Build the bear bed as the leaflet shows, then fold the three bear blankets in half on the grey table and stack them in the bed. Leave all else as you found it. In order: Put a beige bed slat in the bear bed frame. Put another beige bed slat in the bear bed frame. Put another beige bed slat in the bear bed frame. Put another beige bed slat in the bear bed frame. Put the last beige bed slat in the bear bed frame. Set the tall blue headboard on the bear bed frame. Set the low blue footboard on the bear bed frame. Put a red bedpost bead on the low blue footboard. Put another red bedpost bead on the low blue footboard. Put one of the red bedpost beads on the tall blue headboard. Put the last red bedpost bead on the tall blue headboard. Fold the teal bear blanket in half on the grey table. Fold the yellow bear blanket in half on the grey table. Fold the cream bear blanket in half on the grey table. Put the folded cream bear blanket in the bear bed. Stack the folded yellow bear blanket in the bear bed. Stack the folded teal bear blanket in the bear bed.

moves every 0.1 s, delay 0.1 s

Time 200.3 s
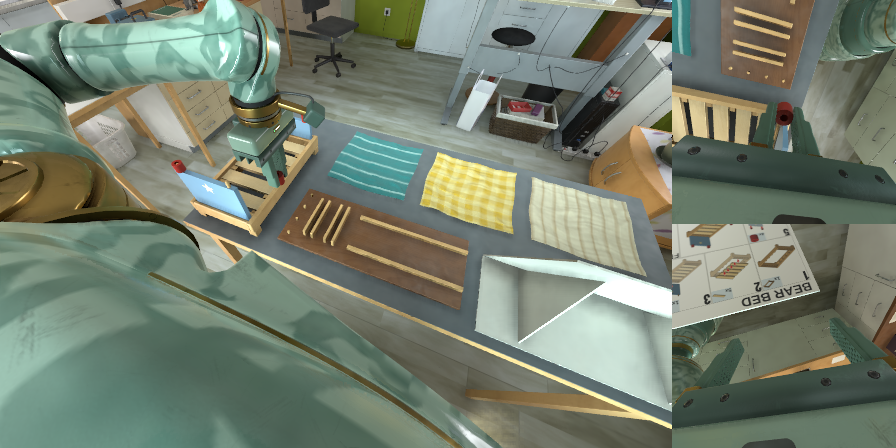C556 R651541258510594468593480470110e613492210 L470583334501600500460500408019e397535327 E537556

L454494508
L457499506e473504461
L463502504
L474503503
L484502502
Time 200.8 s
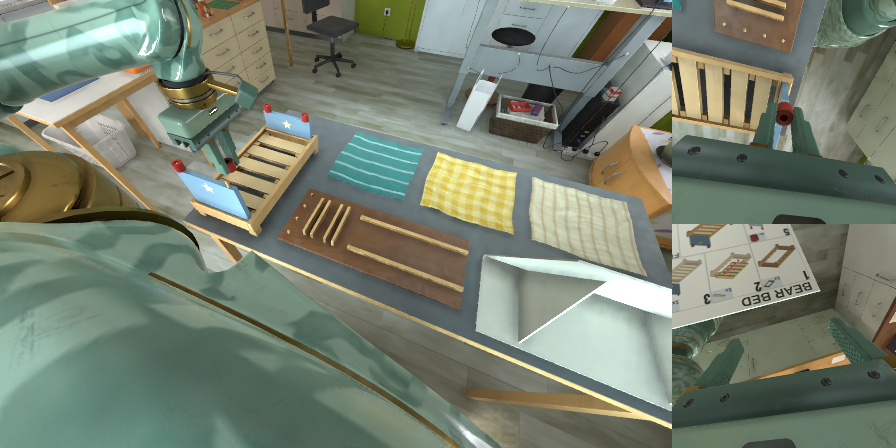C556 R651541258510594468593480470110e613492210 L446580338501600500460500408019e381535304 E537556

L493501501
L498500500
hold
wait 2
L500502500
L500504500
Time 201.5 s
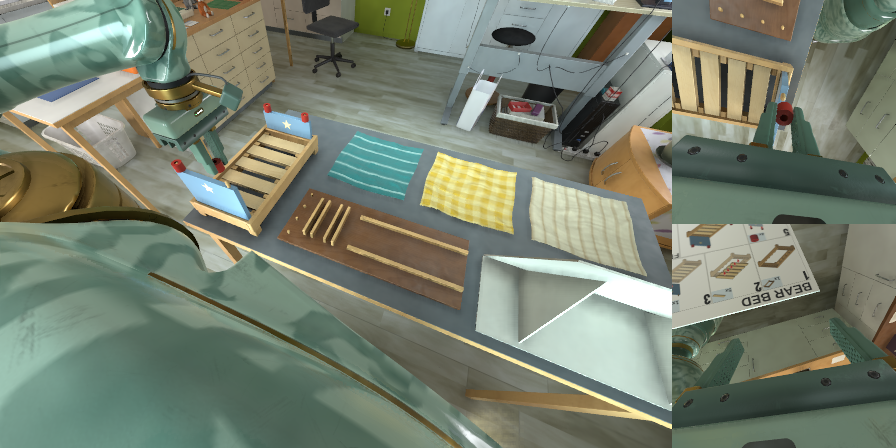C556 R651541258510594468593480470110e613492210 L443580339500600500460500408019e380535303 E537556

L499505500
L499505500
L499505500
L499505500
L499505500
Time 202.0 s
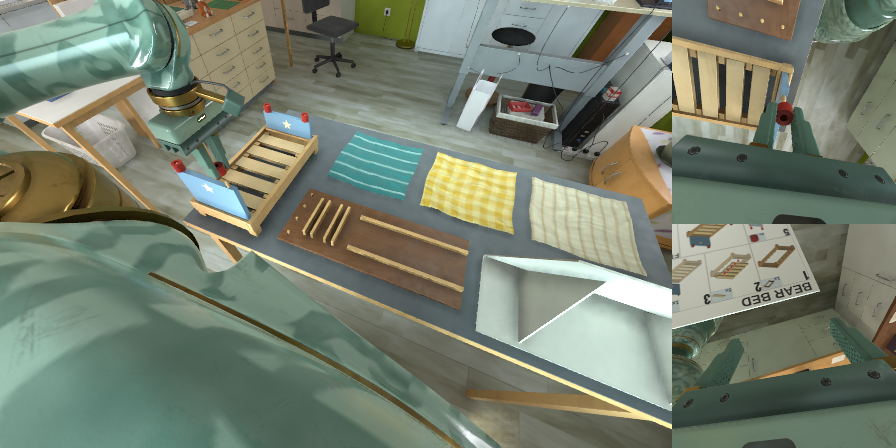C556 R651541258510594468593480470110e613492210 L443583339500600500460500408019e380535302 E537556

L500505500
L500504500
L500503500
L499502500501500499500
L499503500
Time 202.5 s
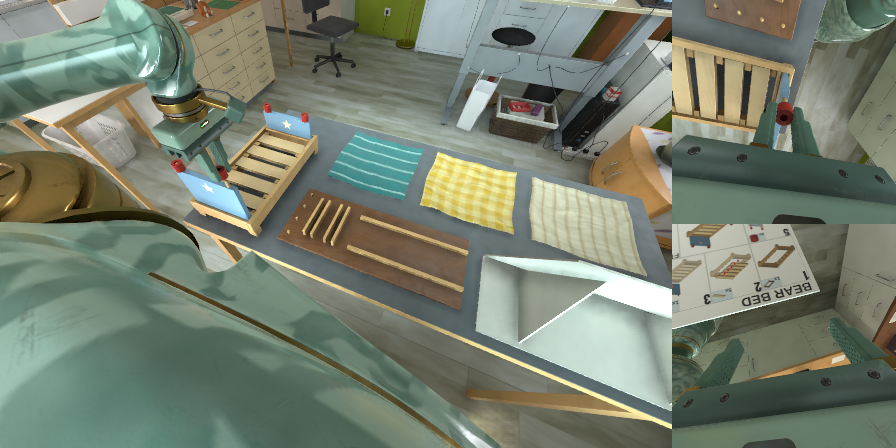C556 R651541258510594468593480470110e613492210 L443585339500600500460500408019e380535302 E537556

L500504500500500500500
L500504500
L500504500
L500504499
L500504499
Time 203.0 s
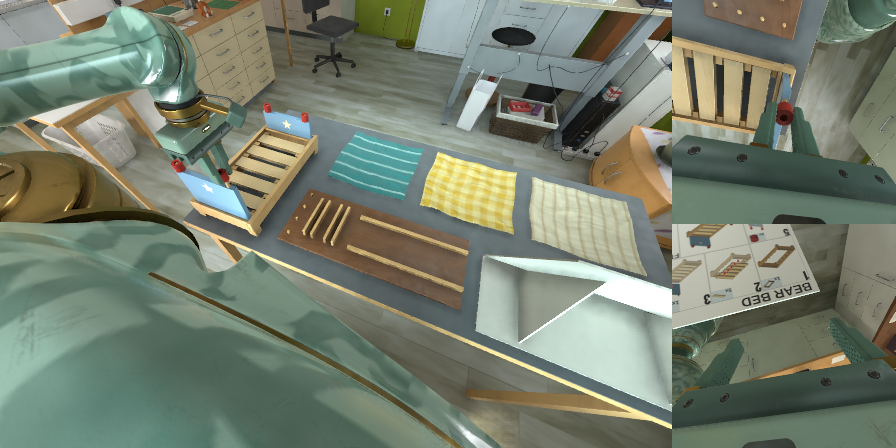C556 R651541258510594468593480470110e613492210 L442587339500600500460500408019e380536301 E537556

L500504500
L500504500
L499504500
L499505500
L499506500
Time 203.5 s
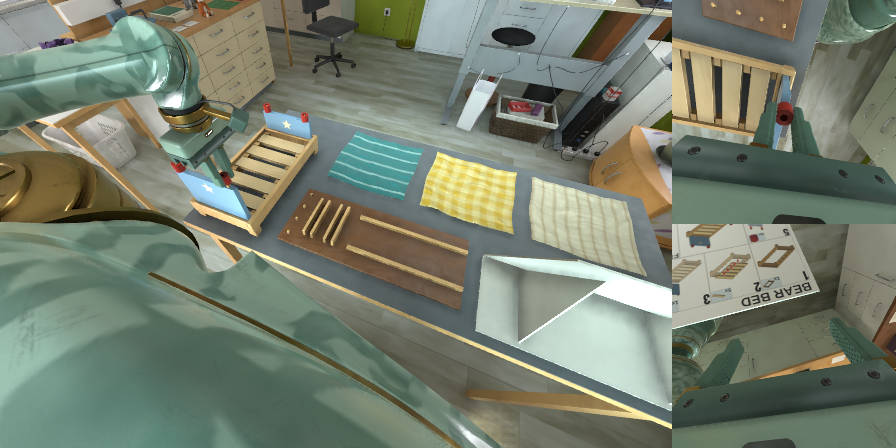C556 R651541258510594468593480470110e613492210 L443589339501600500460500408019e380536302 E537556

L499499500
hold
hold
hold
hold
hold
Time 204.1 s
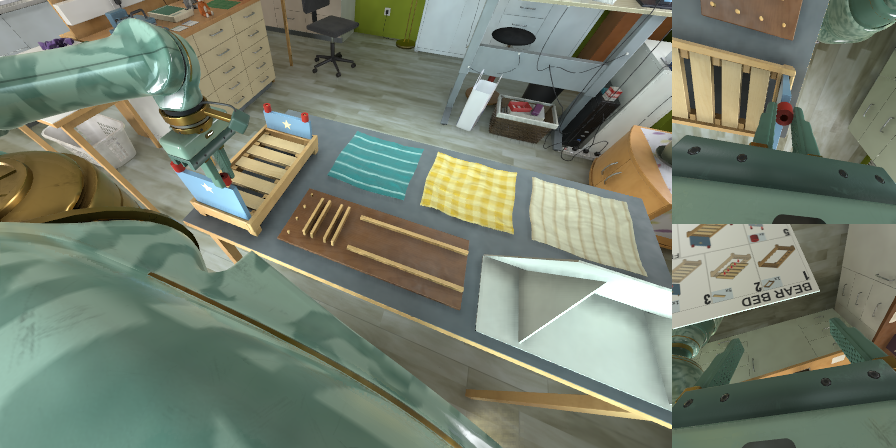C556 R651541258510594468593480470110e613492210 L443590339500600500460500408019e380536302 E537556

L499499500
L499502500
L499505500
L499508500
L499507500
L498505500
